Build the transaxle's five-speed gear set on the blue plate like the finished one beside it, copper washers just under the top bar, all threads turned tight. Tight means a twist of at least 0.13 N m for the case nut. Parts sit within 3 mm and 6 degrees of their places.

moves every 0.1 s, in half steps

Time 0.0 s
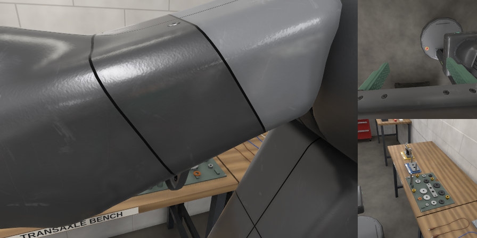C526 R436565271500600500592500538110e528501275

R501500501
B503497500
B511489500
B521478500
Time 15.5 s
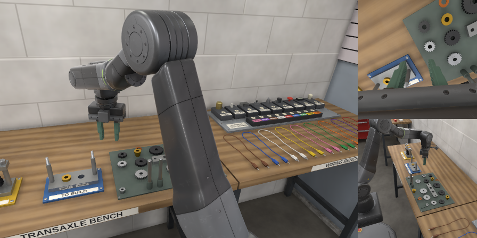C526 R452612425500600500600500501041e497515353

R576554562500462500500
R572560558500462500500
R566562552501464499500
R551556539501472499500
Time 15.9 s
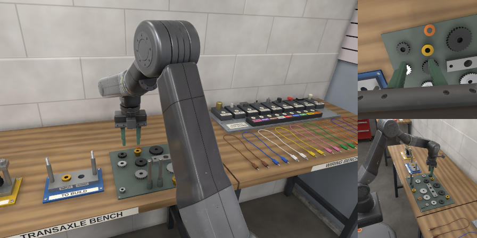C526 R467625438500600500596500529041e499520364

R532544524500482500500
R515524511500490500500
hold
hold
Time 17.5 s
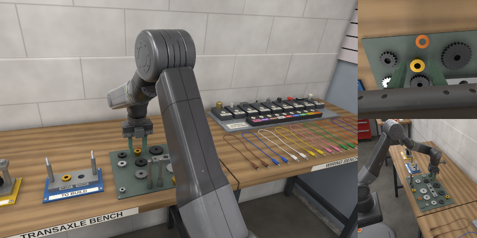C526 R471635441500600500593500537041e498524369

hold
hold
R501498499500500500460
hold
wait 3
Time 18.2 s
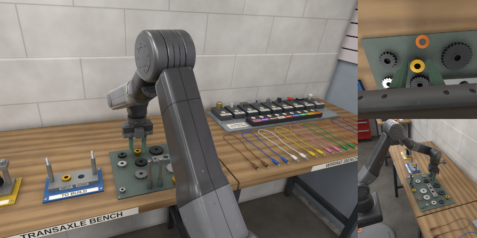C526 R471635441500600500593500537027e498524370

hold
hold
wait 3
R500484497
R495470493500496500500
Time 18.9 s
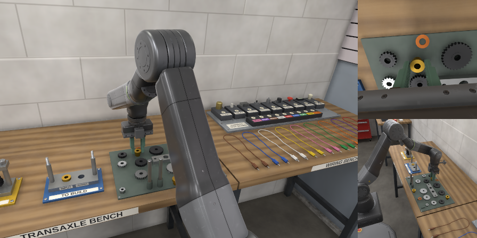C526 R471634441500600500593500537027e498524369

R479462481501484501500
R460462469500474500500
R437464459500464500500
R420464454500456500500
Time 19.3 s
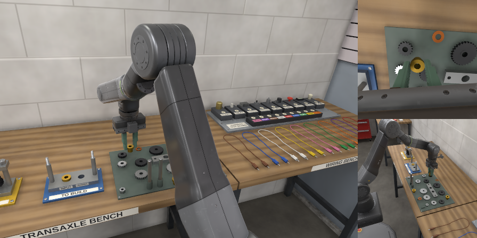C526 R462627435500600500585500553027e497521363

R411466452500452500500
R410468450500452500500
R414472446500452500500
R419474440500450500500
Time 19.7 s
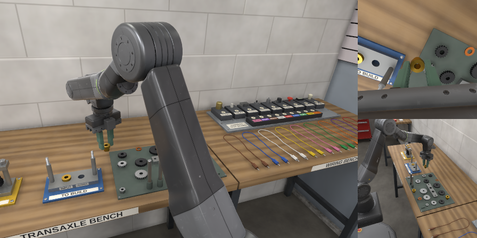C526 R443620425501600500560500580027e490520356

R431478427499450501500
R448482415499454501500
R469492415499460501500
R485502424500466500500
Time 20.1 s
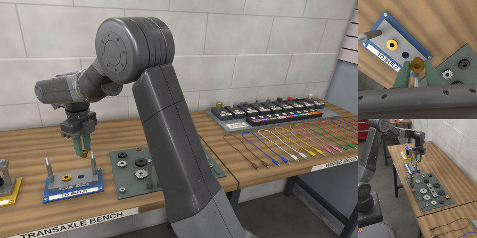C526 R431617408500600500530500595027e488518347

R496512453500478500500
R500518479500490500500
R503514494
hold
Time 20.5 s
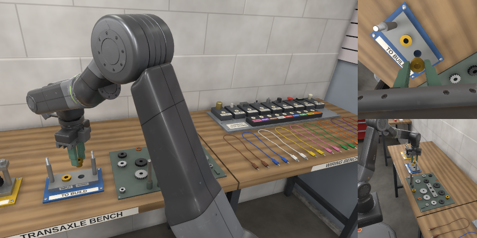C526 R430620401501600500519500598027e487517344

hold
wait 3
R506496500
hold
hold
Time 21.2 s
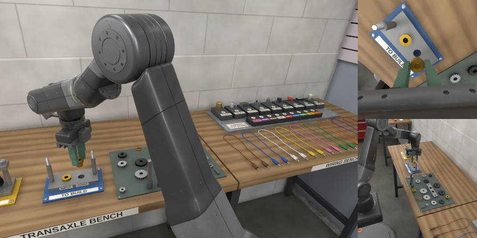C526 R431620401501600500520500598027e488517344

R501498499
hold
R501502499504500501500
R501510499511500499500
R503524497517500496500
R503540497517500496500
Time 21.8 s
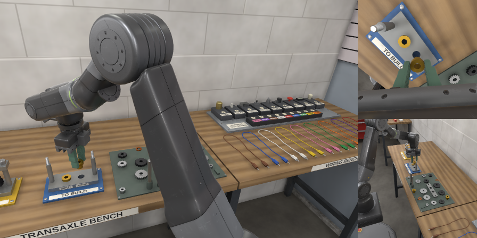C526 R430623401502600507520493598027e487517343

R504542498513500498500
R503532500
R503518500
R504510498
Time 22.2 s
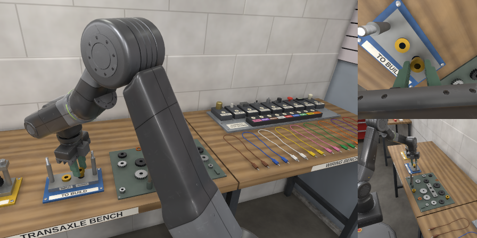C526 R430630401503599513520487597027e484518343

R503506497
hold
R501500499
R503500497
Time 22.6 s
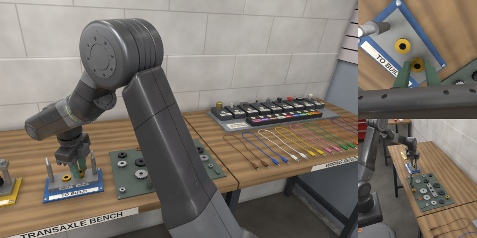C526 R430632401503599513520487597027e483519343

hold
R503500497
R503502500497500500500
R503502500492500503500
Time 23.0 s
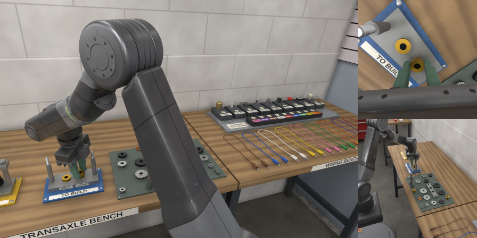C526 R430632401503599512519488597027e483519343

R503500500490500502500
hold
hold
hold
